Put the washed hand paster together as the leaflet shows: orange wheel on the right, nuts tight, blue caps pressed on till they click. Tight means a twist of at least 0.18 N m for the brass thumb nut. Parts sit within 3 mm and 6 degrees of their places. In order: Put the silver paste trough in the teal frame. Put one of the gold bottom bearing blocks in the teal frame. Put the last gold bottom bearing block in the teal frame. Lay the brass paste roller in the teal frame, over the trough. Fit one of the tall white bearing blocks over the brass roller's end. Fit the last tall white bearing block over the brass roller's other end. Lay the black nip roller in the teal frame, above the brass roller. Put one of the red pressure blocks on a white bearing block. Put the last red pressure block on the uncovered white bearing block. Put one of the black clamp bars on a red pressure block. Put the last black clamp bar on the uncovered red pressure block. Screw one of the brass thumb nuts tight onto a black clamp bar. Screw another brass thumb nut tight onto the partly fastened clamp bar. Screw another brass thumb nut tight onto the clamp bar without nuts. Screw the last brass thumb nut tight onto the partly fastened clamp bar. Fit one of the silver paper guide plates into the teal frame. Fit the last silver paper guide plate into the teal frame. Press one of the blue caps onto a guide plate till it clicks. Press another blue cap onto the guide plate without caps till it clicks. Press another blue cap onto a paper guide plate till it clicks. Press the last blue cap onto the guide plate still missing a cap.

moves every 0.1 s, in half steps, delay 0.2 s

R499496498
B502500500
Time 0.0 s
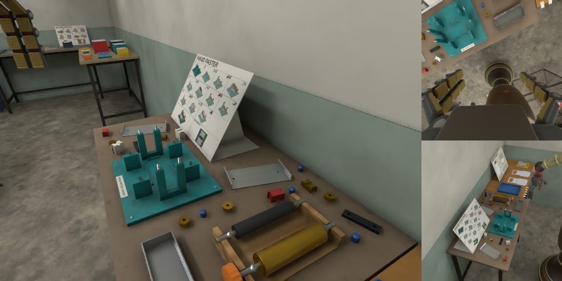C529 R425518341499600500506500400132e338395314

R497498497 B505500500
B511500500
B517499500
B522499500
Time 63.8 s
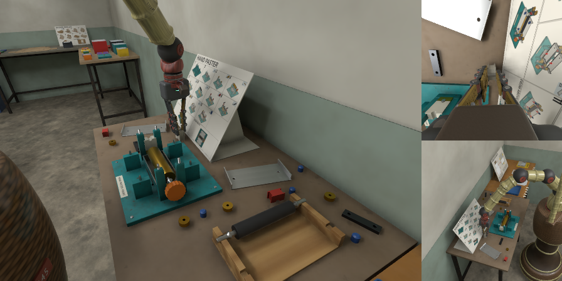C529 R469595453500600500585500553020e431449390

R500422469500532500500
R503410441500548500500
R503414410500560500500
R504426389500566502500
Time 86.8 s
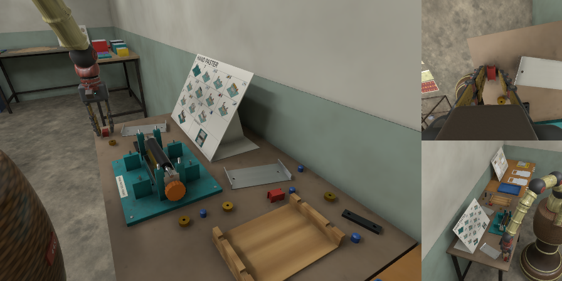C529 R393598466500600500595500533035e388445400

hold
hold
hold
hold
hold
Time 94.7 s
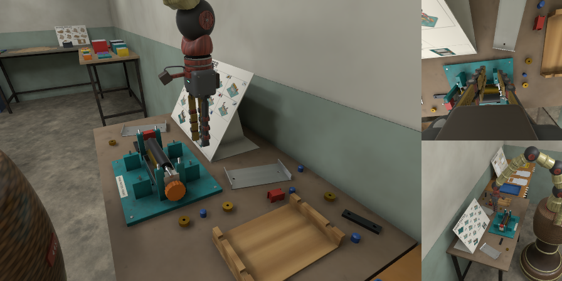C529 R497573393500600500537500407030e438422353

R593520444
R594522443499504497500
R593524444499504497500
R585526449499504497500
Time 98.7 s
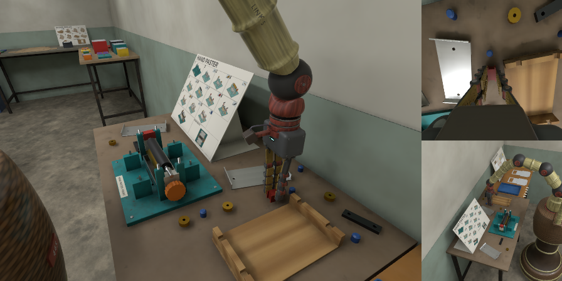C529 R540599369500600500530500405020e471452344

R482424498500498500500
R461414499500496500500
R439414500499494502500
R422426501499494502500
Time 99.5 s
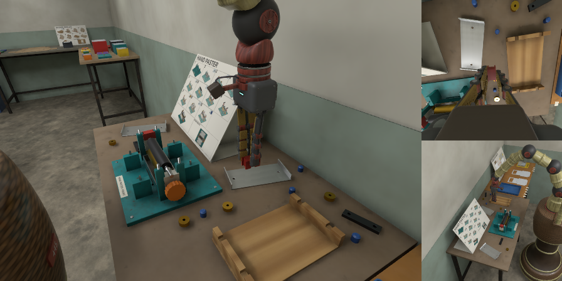C529 R520571370502600500535499407020e452427341

R394474501498494503500
R394480501501494503500
R394484501501494503500
R401492500501494503500
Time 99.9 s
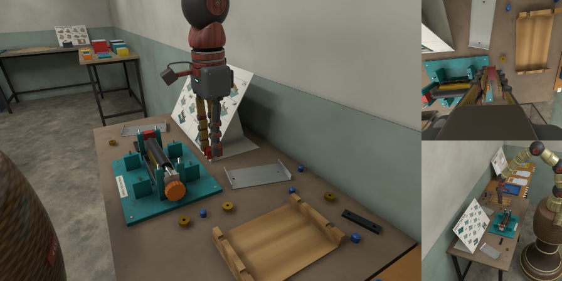C529 R498565371501600500540499408020e437416339

R413498500
R433506499499496502500
R452514498
R475516499
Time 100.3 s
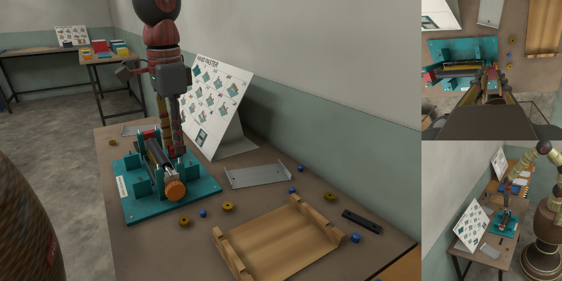C529 R478564371501600500543499410020e425410337

R491514499
R498506499502500501500
hold
hold
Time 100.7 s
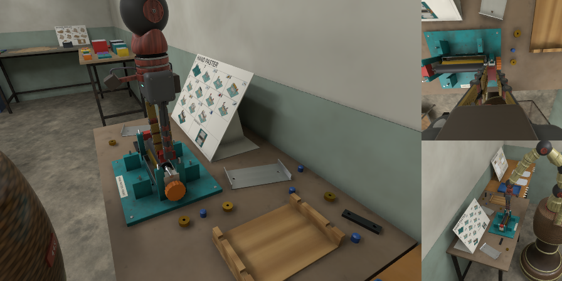C529 R474567372500600499544499410020e423411339

hold
hold
hold
hold
R500504496
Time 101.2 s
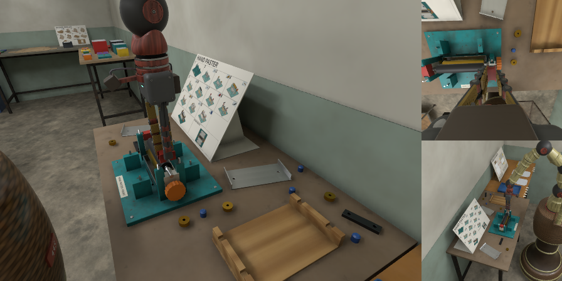C529 R474567372500600500544500410020e424411339

R503510495
R502514497
R501514498
R499514497
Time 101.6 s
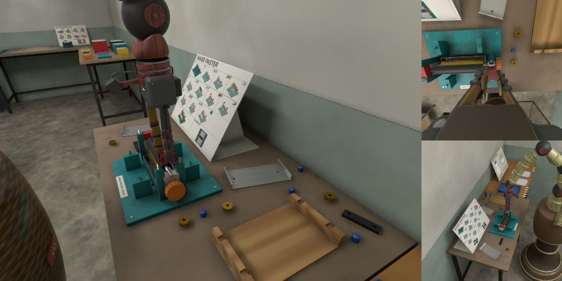C529 R474569371500600500544500410020e425412339

R499510497
R498510496
R498512496
R498516496
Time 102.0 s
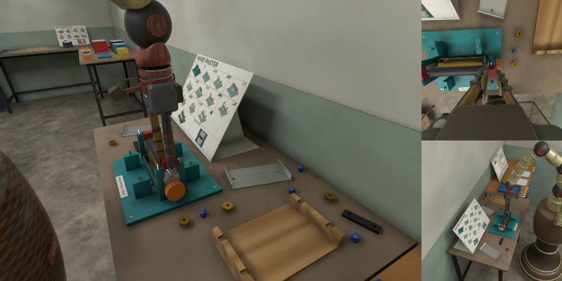C529 R474573371500600500544500410020e427414341

R498516499
R498514499
R499508497
hold
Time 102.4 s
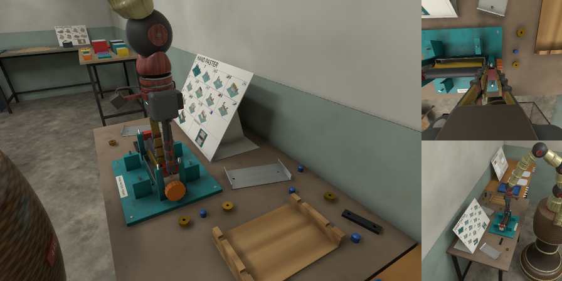C529 R474577371500600499544499410020e429416342

R499498497500500500510
R499498497500500500507
hold
hold
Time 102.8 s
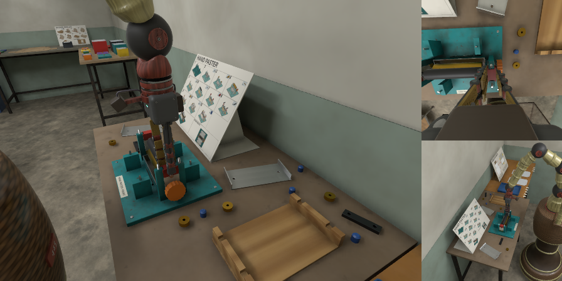C529 R474578371500600499544499410020e430417343

hold
hold
hold
hold
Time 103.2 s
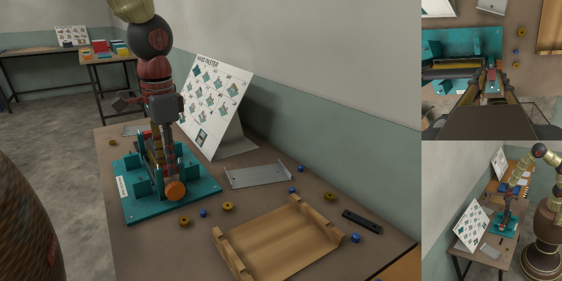C529 R474578371500600499544499410027e430417343

R498484499
R497470498501500498509
R493448503501498498500
R484432514500492500500
R464436546499476502500
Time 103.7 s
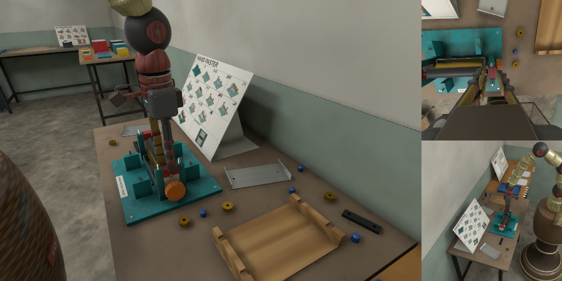C529 R474574371501600500545499410027e428415342

R446452577499458502500
R436472597499444502500
R436486604502438501500
R438498605502436501500
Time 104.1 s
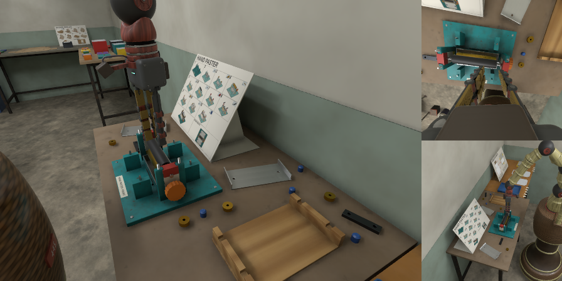C529 R465562384501600499563499423036e418409341

R439506606501434503500
R439516606501432503500
R439526603501432503500
R438536601503432502500
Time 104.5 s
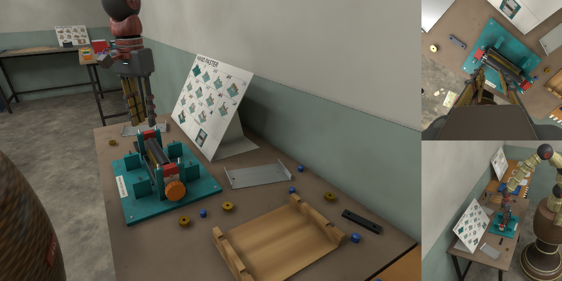C529 R453562407501600499592499461036e413410352

R441544595503434502500
R445554581503440502500
R453562565503448502500
R463564545503458502500
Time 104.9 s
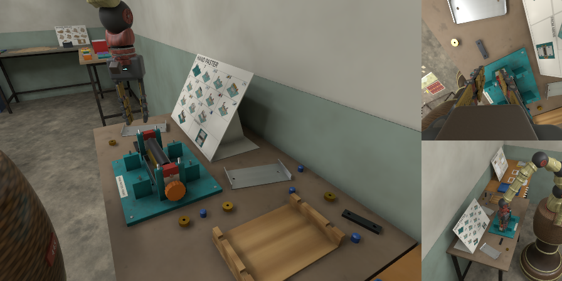C529 R440571429501600499600499509036e411418367

R471562529503466499500
R482556515503476499500
R488548504502486501500
R496532500502492501500
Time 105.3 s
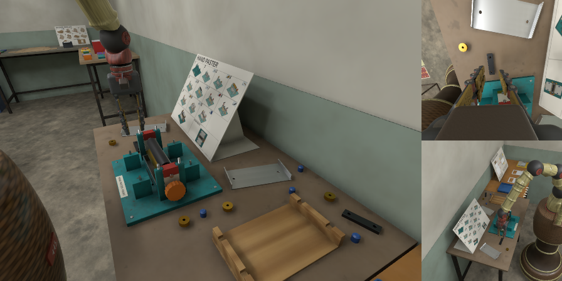C529 R433585438501600499592500538036e409428380

R498518499
hold
R498500496
hold
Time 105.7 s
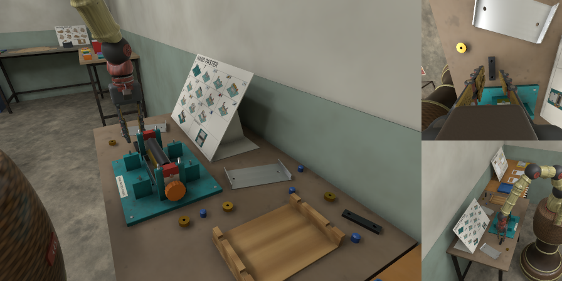C529 R432592439500600499590500543036e410434384

hold
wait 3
R500504500
R500512500
R500524500502502501500
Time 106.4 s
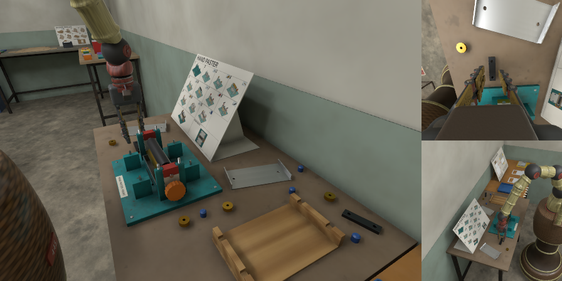C529 R432592439500600500591500542036e410434384

R501530503
R500528500
R499520497
R499514497
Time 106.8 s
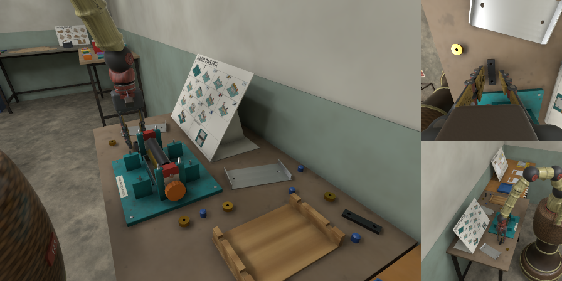C529 R432598439500600500591500542036e412438387

R498506499501500498500
R500502500
hold
hold
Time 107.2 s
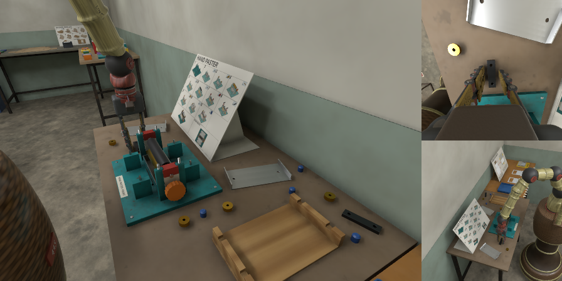C529 R432601439500600500591500542036e412441389

R500502500501500498473
hold
hold
hold
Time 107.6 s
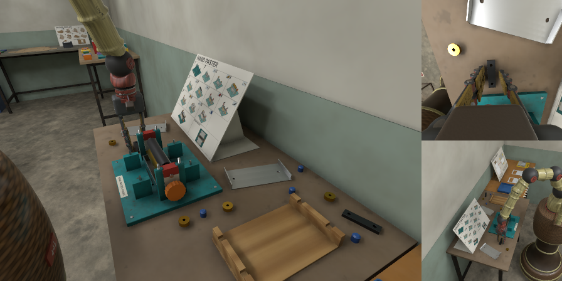C529 R432601439500600499591500542036e412441389

hold
R501502498
hold
hold
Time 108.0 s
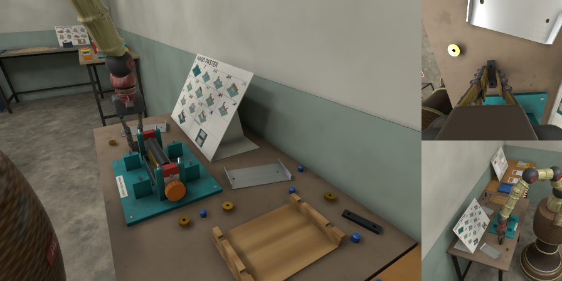C529 R432601439500600500591500542019e412441389

hold
hold
hold
hold
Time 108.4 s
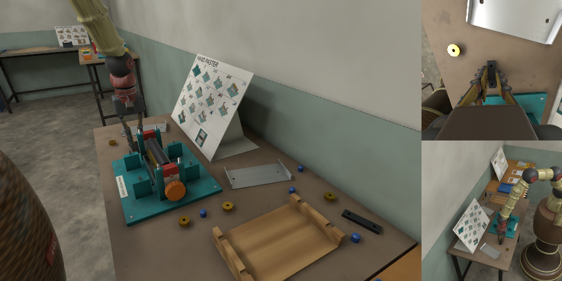C529 R432601439500600500591500542019e412441389

R499490497500502500500
R500476496500508500500
R502452497503526499500
R502432492500544500500
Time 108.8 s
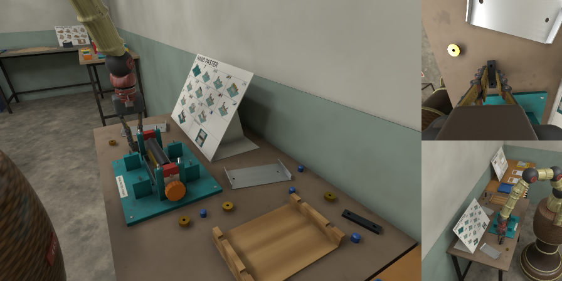C529 R432601439500600499591500540019e412441389

R508416484499566502500
R516408477499582502500
R527410467499590502500
R534418460497590501500
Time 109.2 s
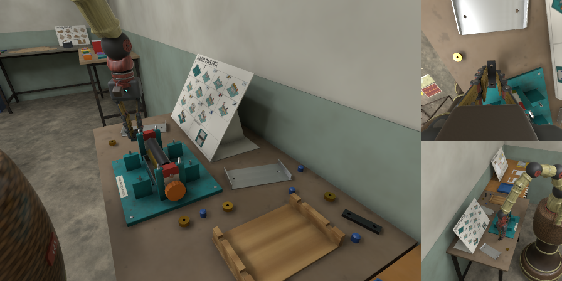C529 R434586437500600500600500502019e411431382

R540430454497588501500
R542442451498582499500
R542458451498570499500
R540474454498556499500
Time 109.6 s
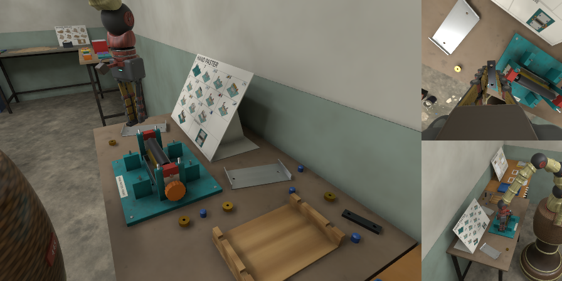C529 R442570429500600500580500441019e411420370

R531490461497544501500
R523502470500532500500
R514508481500520500500
R506508490498512499500
